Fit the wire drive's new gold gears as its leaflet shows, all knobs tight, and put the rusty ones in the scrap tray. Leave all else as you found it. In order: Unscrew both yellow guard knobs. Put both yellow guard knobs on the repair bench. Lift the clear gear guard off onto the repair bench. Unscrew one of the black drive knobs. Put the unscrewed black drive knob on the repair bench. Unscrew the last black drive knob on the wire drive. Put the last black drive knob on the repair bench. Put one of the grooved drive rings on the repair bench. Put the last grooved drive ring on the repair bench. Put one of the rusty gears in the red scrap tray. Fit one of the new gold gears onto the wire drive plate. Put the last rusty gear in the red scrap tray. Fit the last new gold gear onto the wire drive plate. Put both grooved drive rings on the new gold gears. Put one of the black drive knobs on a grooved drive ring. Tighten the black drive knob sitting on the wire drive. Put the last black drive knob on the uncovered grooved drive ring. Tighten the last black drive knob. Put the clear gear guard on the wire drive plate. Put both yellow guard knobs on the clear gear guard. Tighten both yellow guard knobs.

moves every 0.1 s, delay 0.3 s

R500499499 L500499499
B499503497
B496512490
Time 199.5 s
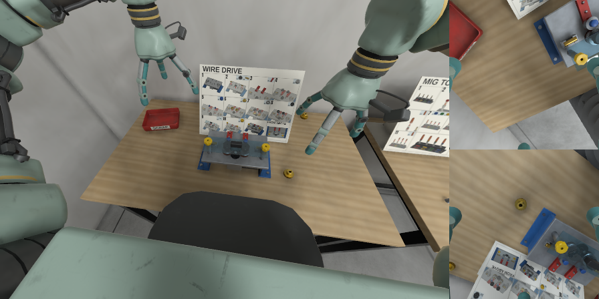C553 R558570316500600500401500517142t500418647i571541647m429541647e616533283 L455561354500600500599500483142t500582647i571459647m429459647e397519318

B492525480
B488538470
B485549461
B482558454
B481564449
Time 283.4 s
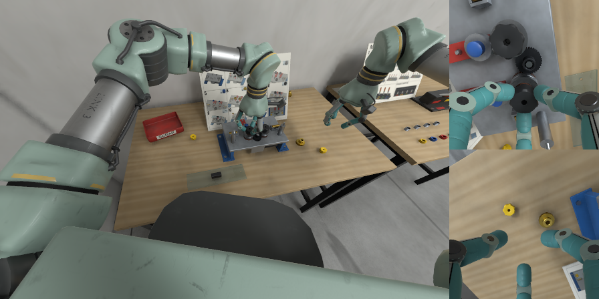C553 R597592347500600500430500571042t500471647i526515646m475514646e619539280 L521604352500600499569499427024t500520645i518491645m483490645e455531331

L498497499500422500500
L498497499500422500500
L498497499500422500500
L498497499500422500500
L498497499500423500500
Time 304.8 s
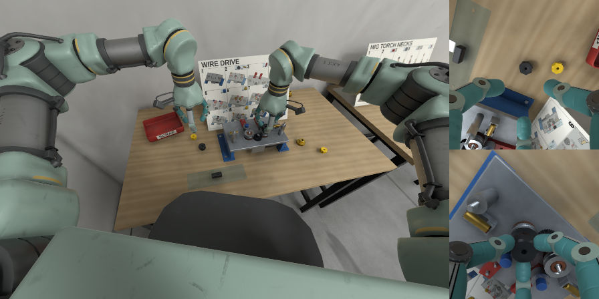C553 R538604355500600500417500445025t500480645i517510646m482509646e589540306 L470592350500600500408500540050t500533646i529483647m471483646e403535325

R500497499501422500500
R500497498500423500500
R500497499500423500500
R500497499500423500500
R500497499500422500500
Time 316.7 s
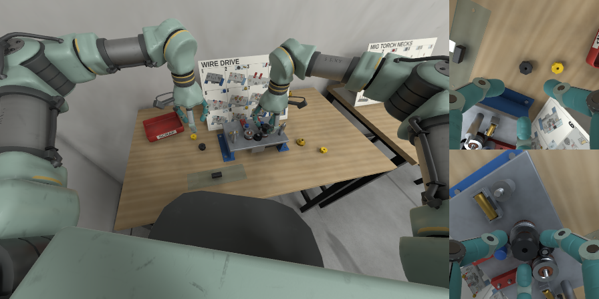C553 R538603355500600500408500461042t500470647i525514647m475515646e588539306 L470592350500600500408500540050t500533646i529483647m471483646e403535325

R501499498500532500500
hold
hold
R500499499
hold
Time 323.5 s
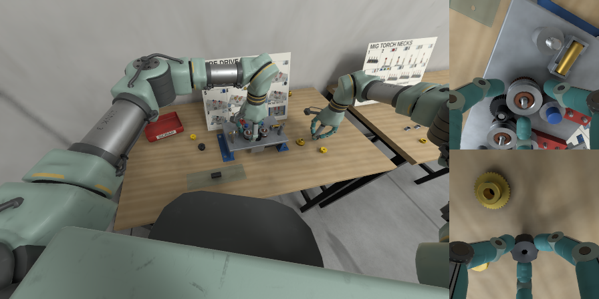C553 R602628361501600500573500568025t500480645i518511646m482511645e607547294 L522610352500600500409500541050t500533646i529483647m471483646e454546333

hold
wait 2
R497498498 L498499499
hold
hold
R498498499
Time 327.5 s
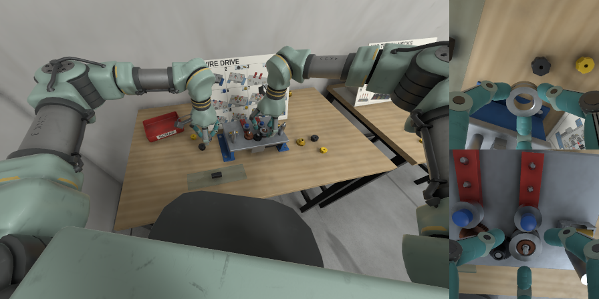C553 R538609355500600500596500473051t500467647i529517647m471517646e586533306 L474615344500600501410500543033t500525646i521488646m479488646e405549327

L488532487
L495525494
L499515497
hold
hold
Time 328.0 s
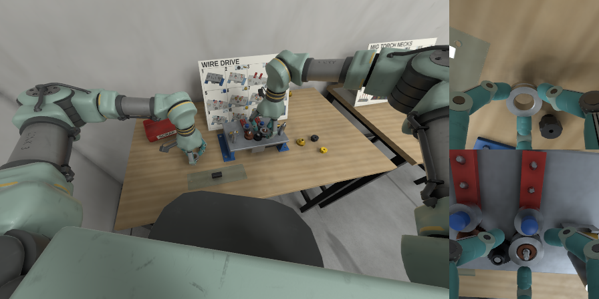C553 R538609356500600500596500473051t500467647i529517647m471517646e586533306 L464629336500600500410500544033t500525646i521488646m479488646e396558323

hold
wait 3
R502499498
hold
hold
hold
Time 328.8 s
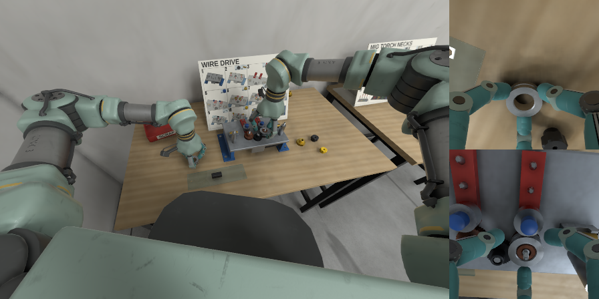C553 R538609355500600500596500473051t500467647i529517647m471517646e586533306 L464631336500600500410500544033t500525645i521488646m479488646e396559323

R501499499
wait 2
Rt500505500i496498500m506496501 Lt500493498i491506497m509505497
R501499498m508495501 L500500499t500499500i499500500m501500500
Rt500505500i496498500m504498500 Lt500502500i501499500m499499500
Rt500505500i496497500m504497500 L500499499t500503500i502499500m498499500
R501499499t500505500i496497500m501499499 L500491499t500504500i503499500m497498500
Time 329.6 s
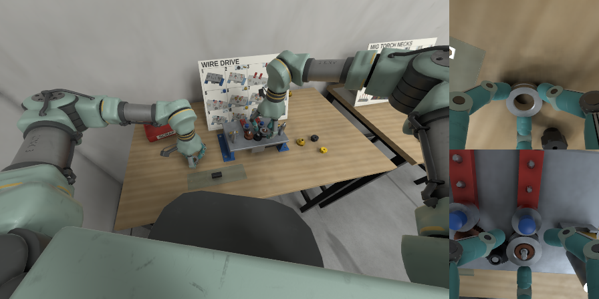C553 R538610355500600500596500473042t500471647i526515647m476514647e586533306 L464631336500600500410500544035t500526646i522487646m478487646e396559323

Ri496497500 L502480500i503499500
Rt500504498i496498498m506497497 L508466503t500501500
Rt500507497i491495496m511493496 L517457508t500501500i502498500m498499500
Rt500510496i488493494m515491494 L528453517t500501500i502499500
R501498499t500510496m514492494 L537454526500499500500t500502500i502499500m498499500
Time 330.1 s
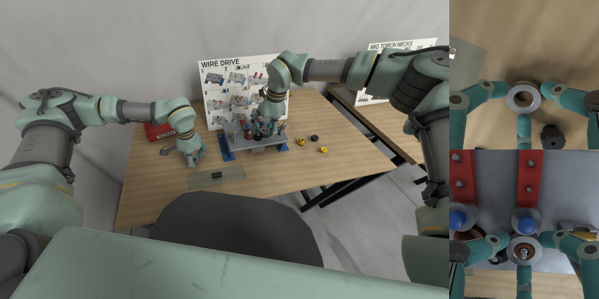C553 R538610355500600500596500473036t500474647i523513647m477513646e586533306 L465625336500600500410500544043t500530646i526486646m475485646e397557323

R501494499 L542458533
R501488499 L545462538
R500479499 L546466541501499500500
R501471497500501500500 L547469542
R503468487500505500500t500510496i488493495m514492494 L551472540501499500500
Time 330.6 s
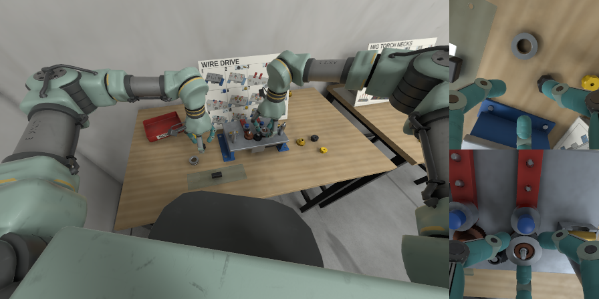C553 R538608355500600499596500473034t500475646i522513646m479512646e586533306 L480609347500600499410500543047t500532646i528484646m473484646e410547329

R508469475500511500500 L554475535500499500500
R522477463500518500500 L560479522500498500500
R539487457500523500500t500512496i486492494m516491493 L563484508
R555500462500526500500t500513494i484491492m518490491 L562491491
R565511470500527500500t500514494i483491492 L557498479501499500500
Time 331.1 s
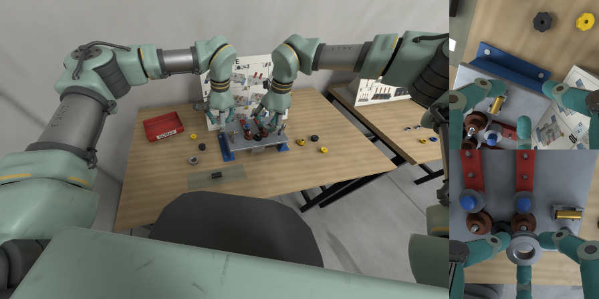C554 R542598348500600500592500462034t500475646i522513646m479512646e591526301 L501599360500600499409500541047t500532646i528484646m473484646e433540333

R568521482499527500500 L546507475
R568528490499527499500 L533516477
R566534496499527499500 L519524484
R563539499500527499500 L508529491
R557544500500527500500 L501526496
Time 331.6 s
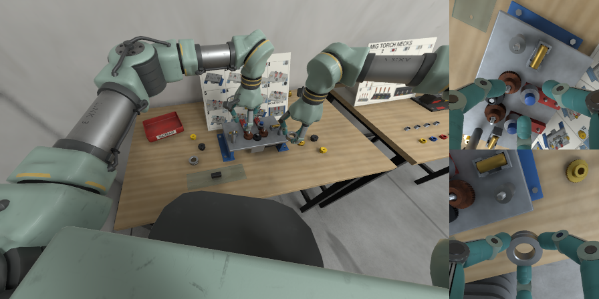C553 R563603339499600500575500434034t500475646i522513646m479512646e610529288 L519600354499600500409500540047t500532646i528484646m473484646e451540334

R550548501500526500500 L499520498
R537549500500523499500
R524546500500519499500
R512537499501512499500
R504526499
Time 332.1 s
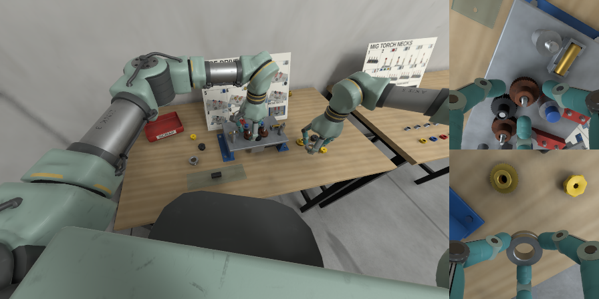C553 R586622338499600499545499410034t500475646i522513646m479512646e619541280 L521610352500600500409500540047t500532646i528484646m473484646e453546334

R501514499
R499506499
hold
L499499499
hold
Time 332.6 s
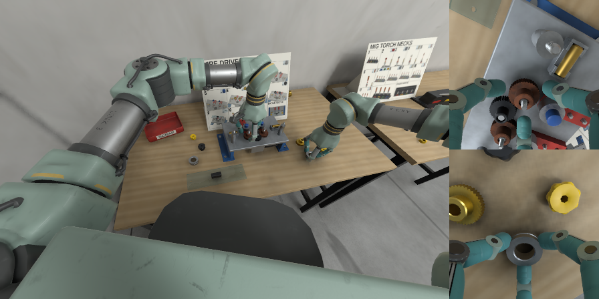C553 R589631338500600500537500407033t500475646i522513646m479512646e620547280 L521610352500600500409500540047t500532646i528484646m473484646e453547334

hold
Rt500507498i491495497m510495496 Lt500493500i493504500m507504500
Rt500499500i499500500m501500500 L500500499t500489500i490506500m510506500
Rt500498500i501501500m499501500 Li490506500
R499499499t500497500i502501500m498501500 Lt500489500i489506500m510506500
R499491499t500497500i503502500m497502500 Lt500499500i497502499m503502499
R498481501500502500500t500497500 Lt500494498i491505496m509505496
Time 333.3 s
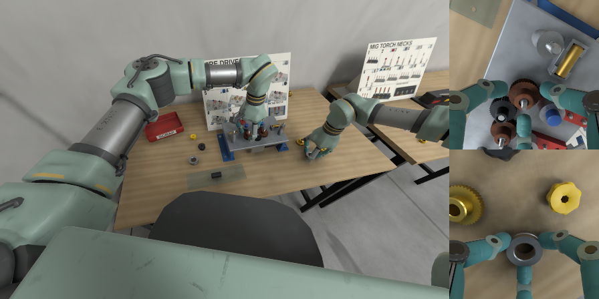C553 R589631338500600500537500407036t500474646i523514646m478513646e620547280 L521610352500600500409500540033t500524646i521488647m479488646e453547334

R496471509500512500500m497502500 Lt500491495i486508491m513508492
R494468520500524500500t500498500m497501500 Lt500493497i489506494m510506495
R491473537500537500500t500498500i501500500 Lt500492496i488507493m509505495
R488483548500543500500i501500500 Lt500491496i487508492
R488492547500539500500 Li487509492m510505495
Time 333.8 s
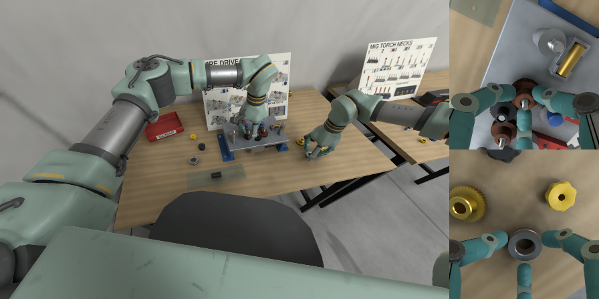C553 R588626339500600500532500405043t500470646i526516646m475515646e619544280 L522610352500600500409500540019t500518645i516490646m486493644e453547334

R490497536500530500500i501500500 Li486510492
R494499521 Lt500490496i485511491m511506494
R497499509500508500500 Lt500489495i483512490m513507493
Lt500487494i481513488m515508492
L499497500
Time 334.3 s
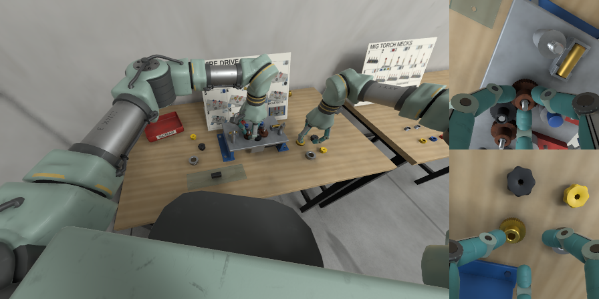C553 R586621355499600499484499401046t500468646i527516646m473515646e609545291 L522610352500600499409500540019t500518645i516490646m487492644e454547333

L499493500
L499485500
R499498499 L499473500
L497462501
L490461506
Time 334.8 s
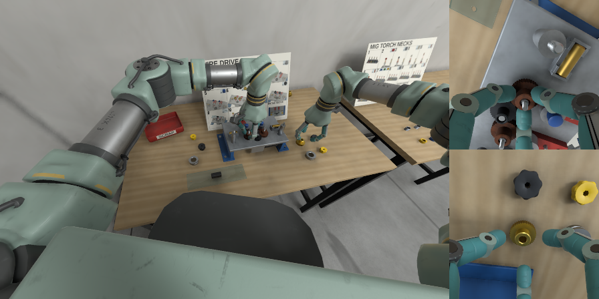C553 R585621357499600499480499402047t500468646i527516646m473515646e608545292 L522610352500600500409500540018t500517645i516490647m487492644e454546333

L480466513
L464478520i484511490
L449488525500501500500
R498498499 L437498526
L431504524500502500500
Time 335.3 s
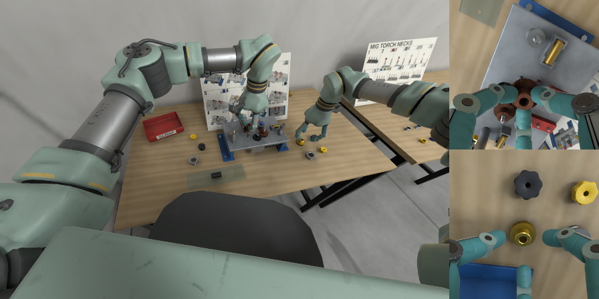C553 R585621357499600499480499402047t500468646i527516646m473515646e608545292 L517597356500600500409500540016t500517645i514492645m488492644e450538333

L429508521m513509492
L428511519
L428513517500501500500
L428514516
L428514515500502500500
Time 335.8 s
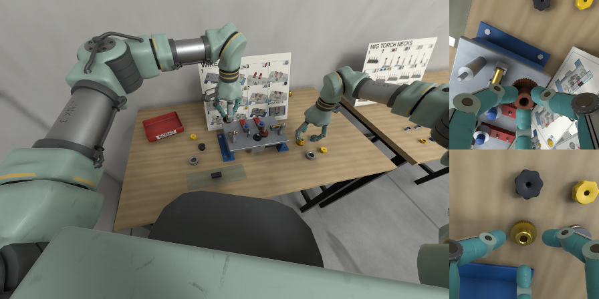C553 R585621357499600499480499402047t500468646i527516646m473515646e609545292 L495598365500600500409500542016t500517645i514492645m488493644e430538333

L428515514
L428516513
L429517512
L429517512501501501500
L429518512
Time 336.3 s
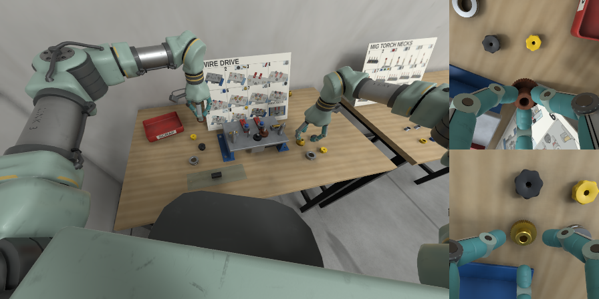C553 R585621357499600499480499402047t500468646i527516646m473515646e609545292 L465605373500600500410500544016t500517645i514492645m488493644e410541329

L429518511501502500500
L429518511m512509492
L432518510500501500500
L436517510500501501500
L449513507
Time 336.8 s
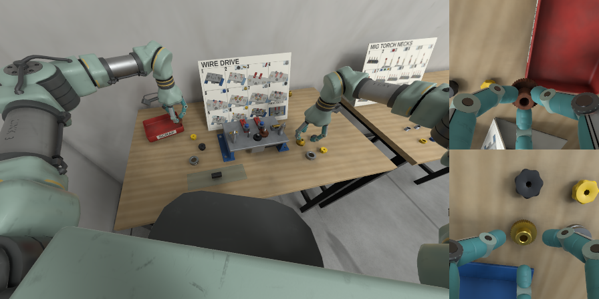C553 R585621357499600499480499402047t500468646i527516646m473515646e609545292 L437612380500600500411500545016t500517645i514492645m488493644e395545322

L463509505t500487493i485510491m513509492
L480504502
hold
hold
hold
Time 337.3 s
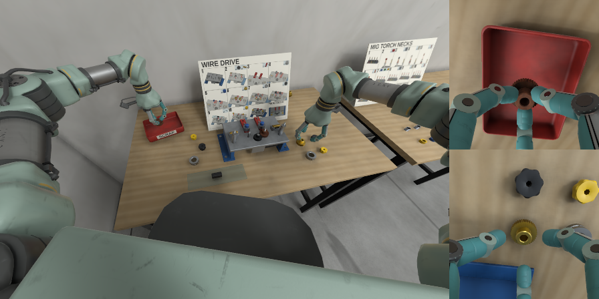C553 R586621357499600499480499402047t500468646i527516646m473515646e609545292 L418618383500600500411500546016t500517645i514492645m487494644e390548319

hold
hold
hold
L502497498
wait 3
L501498499500500499500
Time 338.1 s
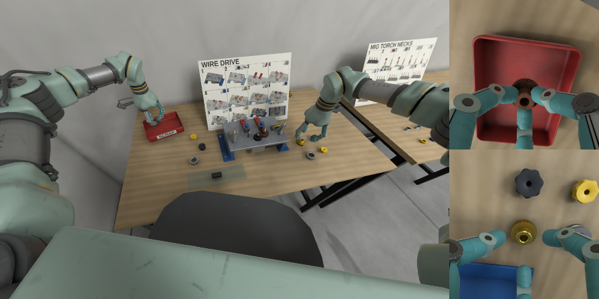C553 R586621357499600499480499402047t500468646i527516646m473515646e609545292 L418618384500600500411500546016t500517645i514492645m487494644e389549319

Li486511491
hold
R500501499t500504500i496498500m504498500 L500499498
R500504498501500499500 L500501497
R500510498 L500505497
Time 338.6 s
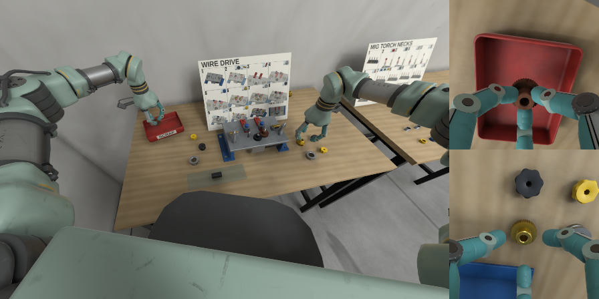C553 R586621357499600499480499402047t500468646i527516646m473515646e609545292 L418618384500600500411500546016t500517645i514493645m487494644e389549319

R500515498t500504500i497498500m503498500 L501509497
R500517498t500503499i495497498m505497498 L501512498
R500516499t500502500i498499500m502499500 L501515498
R500512499t500503499i495497498m505497498 L501516499
Rt500509497i489494495m511494495 L500516499t500486493m512510492
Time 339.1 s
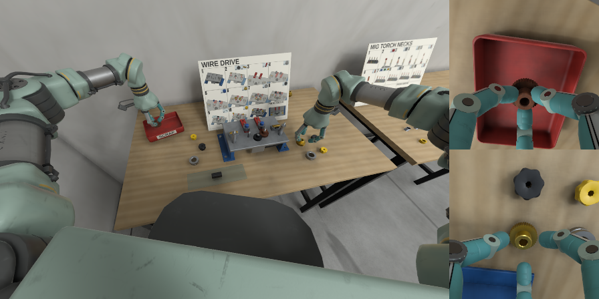C553 R585625357500600500480500402035t500474646i522513646m478513646e609548292 L418621383501600500411501546016t500517645i514493645m487494644e389550319

Rt500501500i498499500m502499500 L500513498
Rt500505499i493496498m507496498 L500510499
Rt500494503i508504504m492505504 L500506498
Rt500496502i506504503m494504503
Ri507504503m492505503 Li487510492
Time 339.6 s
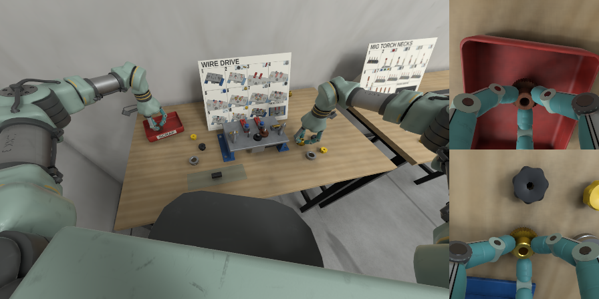C553 R585629357500600500480500402022t500479645i516509644m484509644e609550293 L418627383501600500411501546016t500517645i514493645m487494644e390554319

Ri503502501m497502501
Rm499500500
hold
Rt500504500i496497500m504497500 Lt500489495i491508495m510507494
Rt500506500i495497500m505497500 Lt500496498i497503498m503503498
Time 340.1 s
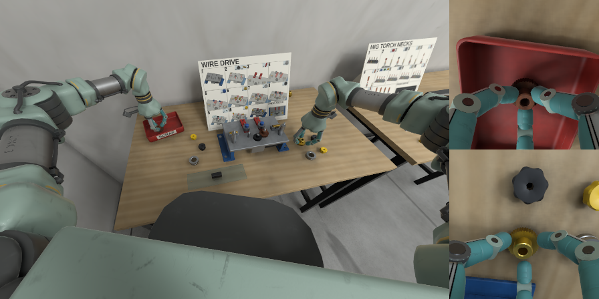C553 R585629357500600500480500402034t500475647i522513647m478513647e609550293 L418628383500600500411500546016t500517645i514493645m487494644e390554319

R500499500t500505498i493496497m507496497 Lt500501500i501500500m499500500
Rt500503500i497498500m503498500 Lt500502500i502499500m498499500
Rt500505500i496498500m504498500 Lt500503500i503499500m498499500
Rt500503501 L500496499t500504500i504498500m497498500
Rt500504500i496498500m504498500 L500490499t500505501i506496501m494496501
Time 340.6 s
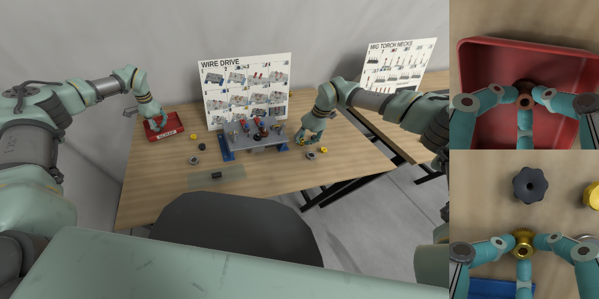C553 R585629357500600500480500402022t500481646i516509646m484509646e608550293 L418628383500600500411500546020t500519645i515492645m485493645e390554319

Rt500505497i493496496m507496496 L501482499i507495502
Rt500511494i485492491m514492491 L503476498t500503501i504497501m496496501
Rt500515491i480489487m519489487 L512474496m498497501
R500497499i482489488 L524475494500499500500
R500493499t500514493m517490490 L541477491500498500500m499499501
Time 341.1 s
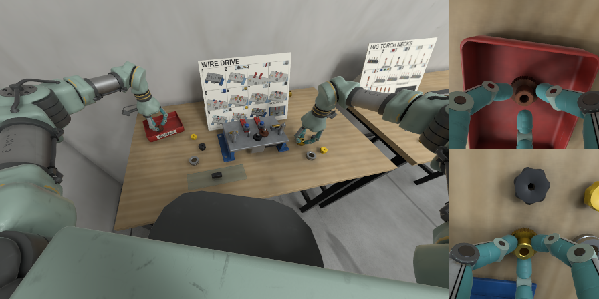C553 R585629357500600500480500402017t500483646i514508646m486508646e608550293 L418625383501600500411500546033t500525646i522487646m479489646e389552319

R501487499500501500500i482490489 L555477488500498500500
R506477499500506500500 L564478486500497500500
R512466500500513500500 L569478485500497500500
R520454501500520500500 L570479484500496500500
R526447501501524500500 L572480484
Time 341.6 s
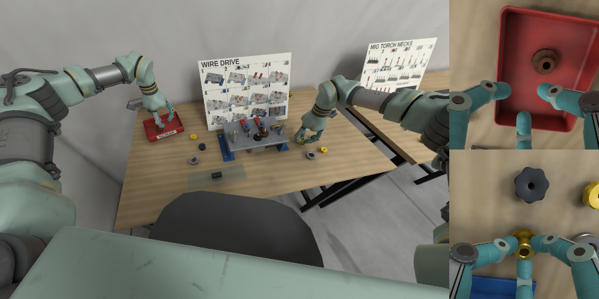C553 R586626357500600500479500402016t500484646i514508646m487508645e609548293 L433616380500600500410500544035t500525647i522487646m478487647e393548321

R531443502500527500500 L571481484500497500500
R533442502500528500500 L571482485500497500500
R533444502500528500500 L571482484500496499500
R531449502500525500500 L572483484500496499500
R524459501500520500500 L572484484
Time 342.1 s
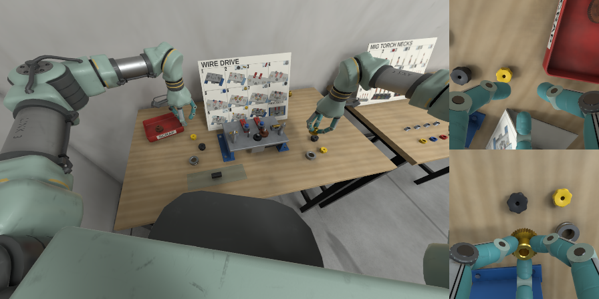C553 R595607358500600500450500413016t500484645i514508646m487508645e611538289 L460609373500600500408500540035t500525647i522487646m478487647e406544328

R517471500500514500500m516489490 L572485484500497500500
R509483499500508500500 L571486485500497500500
R504491499 L571487484500496500500
L571487484
L572488484500497499500
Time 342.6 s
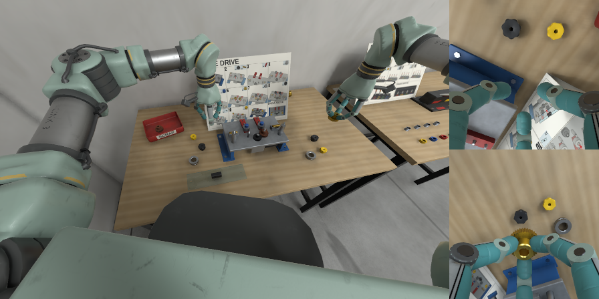C553 R605593359500600500429500430016t500484646i514508646m486508645e611531287 L488603367500600500407500536035t500525647i522487646m478487647e426541333

L571490484500497499500
L571492484500496499500
L569496484
L565500485500497500500
L554507487501497500500
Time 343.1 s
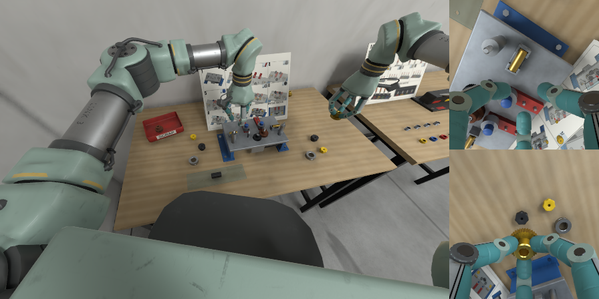C553 R605592359500600500428500430016t500484646i514508646m486508645e610531287 L519599360500600500405500531035t500525647i522487646m478487647e450540333

L542514490
L525523494
L512528496
L502526498
L499519499
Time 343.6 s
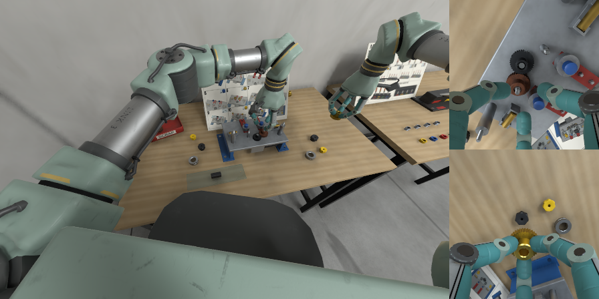C553 R605592359500600500428500430016t500484646i514508646m486508645e610531288 L537602355500600500404500528035t500525647i522487646m478487647e471542329

L498510498
hold
hold
L499499499
hold
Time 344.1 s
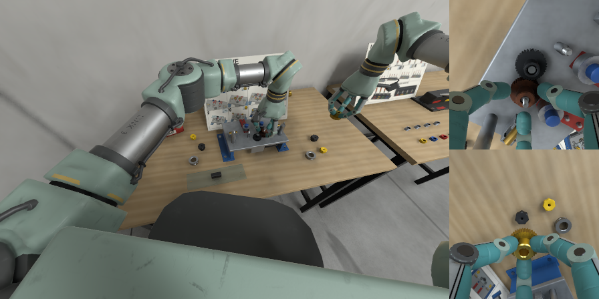C553 R605592359500600500428500430016t500484646i514508646m486508645e610531288 L538610355500600500404500528035t500525647i522487646m478487647e472547329

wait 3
L498499498
R497498498 L497499498
L496499499
hold
hold
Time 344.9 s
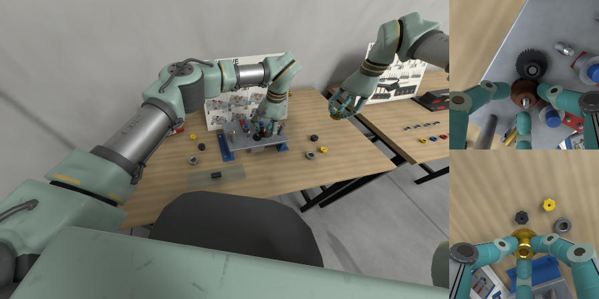C553 R605592359500600500428500430016t500484646i514508646m486508645e610531288 L538610355500600501404500528035t500525647i522487646m478487647e472547329

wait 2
L499498498t500493500i494503500m507504500
Lt500497500i499501500m502502499
Lt500493498i492505497m509505496
Rm516488490 Lt500495500i496502500m505503500
Lm503502501
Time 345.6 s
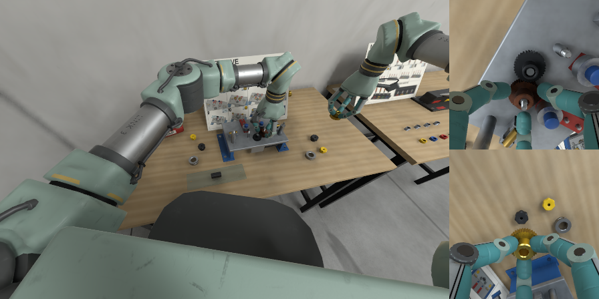C553 R605592359500600500428500430016t500484646i514508646m486508645e610531288 L538610355500600500404500528030t500523647i520488646m480488647e471547329

Lt500502501m498499502
Li497502501m497498500
R497498499 Lt500496498i497502498m504503498
R491498499 Lt500489496i490506495m512507494
R482498499 L498498499t500484493i484509490m519511490
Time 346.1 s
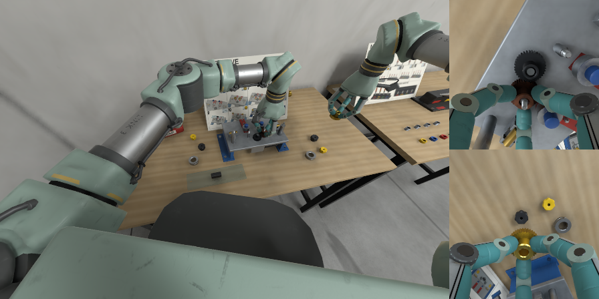C553 R605592359500600500428500430016t500484646i514508646m486507645e610531288 L538610355500600501404500528022t500520647i516491647m484490647e471547329

R466498501 L498493499t500488495i487507493m514508493
R451498504 L498486498
R438498507 L499473498
R431499510 L497464499t500489495i486507493m513509493
R428499511 L488462501t500488495i485508492m514510492
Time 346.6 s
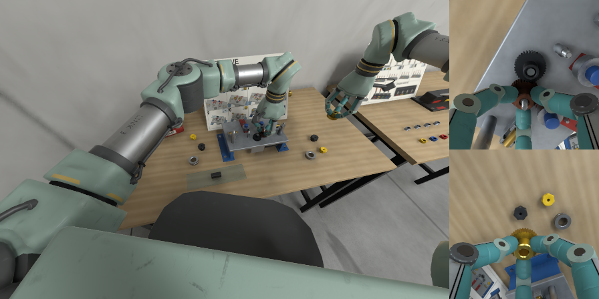C553 R599592359500600500428500430016t500484646i514508645m486507645e608530289 L537610355500600500404500528016t500517646i514492646m487492645e471546329

R427501511 L475468504t500486493i483509490m516511490
R427502508 L456479510t500484493i482510489m518512489
R426503503 L441489514t500484492
R428504494 L431498517499500500500
R430506484 L427504518t500485492
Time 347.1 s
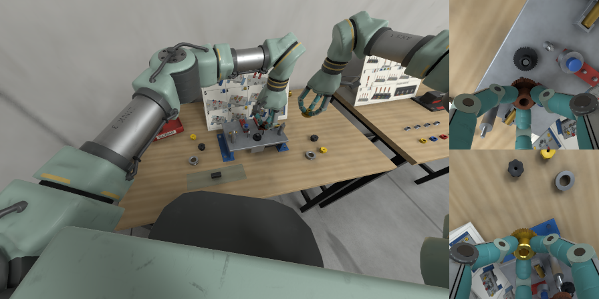C553 R573592365500600500428500430016t500484646i514508645m486507645e596530299 L534598356500600501404500528016t500517646i514492646m487492646e466538330

R438509474 L426508518
R447511467 L426510517
R462512470 L426512517
R475512476 L426513518500501500500
R487509486m516490490 L426514518
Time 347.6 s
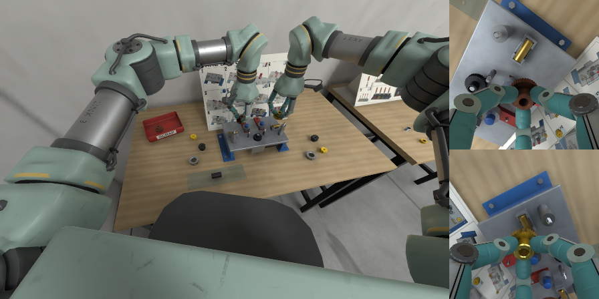C554 R546595362500600500428500430016t500484646i514508645m486507645e588532304 L508598364501600500404500528016t500516646i514492646m487492646e442539334

L426515518
L427515518
L427516518
L427517518500500501500
L427517518
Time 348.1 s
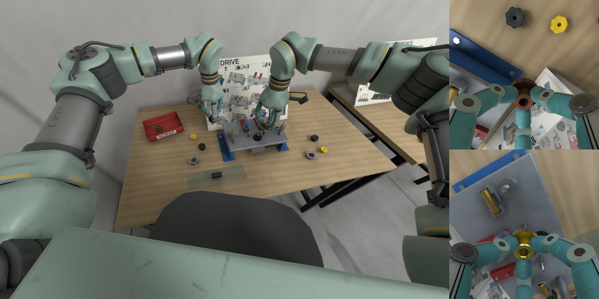C553 R538600355500600500428500430016t500484646i514508645m486507645e588534305 L480604372501600500404501529016t500516646i514492646m487492646e419542332

L428517518
L428517518
L430517517
L434516516t501485492i482509489m518512488
L447513512500501500500
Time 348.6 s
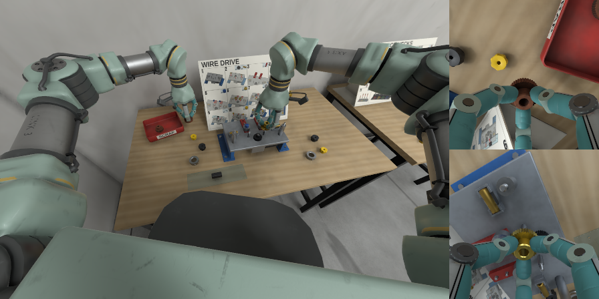C553 R538600355500600500428500430016t500484646i514508645m486507645e588534305 L452611381500600500404501529016t500516646i514492646m487492646e404546327

L462509508
L479504504
L491501501
hold
hold
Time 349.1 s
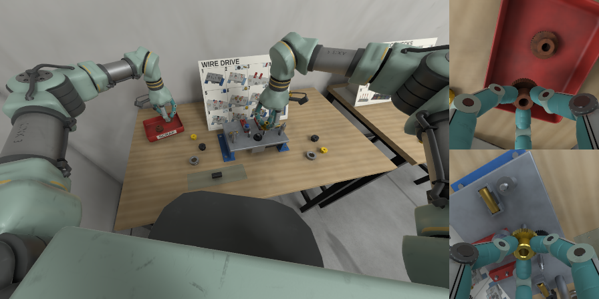C554 R538600355500600500428500430016t500484646i514508645m486507645e588534305 L429618388501600499404501530016t500516646i514492646m487491646e399549324

hold
Ri483489489
hold
R502499498 L503498498
R503499498
hold
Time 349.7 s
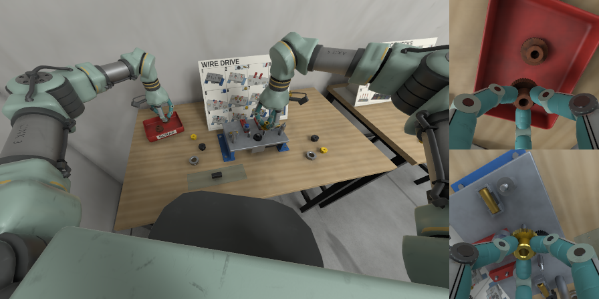C553 R538600355500600500428500430016t500484646i514508645m486507645e588534305 L428618388500600499404501530016t500516646i514492646m487491646e399549324

Lt501485492i482508490
R501498499
hold
Lt501485492
R500499499 Lt501485492
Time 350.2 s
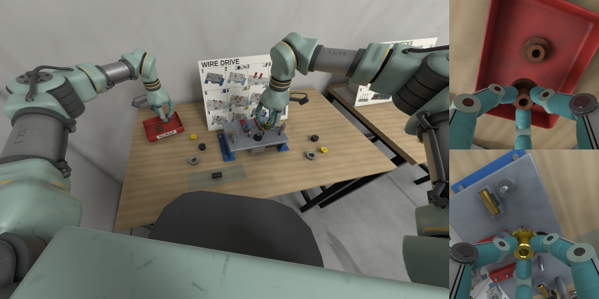C553 R538600355500600500428500430016t500484646i514507645m486507645e588534305 L429618388500600499404501530016t500516646i514492646m487491646e399549324

R500501499 L501500499t501485492
R500504499 L501503500501500501500t501485492
R500509499 L501508500t501485492
R500513498 L501511499t501485492
R501516498 L501514498t501485492
R501517498 L501515498t502485492
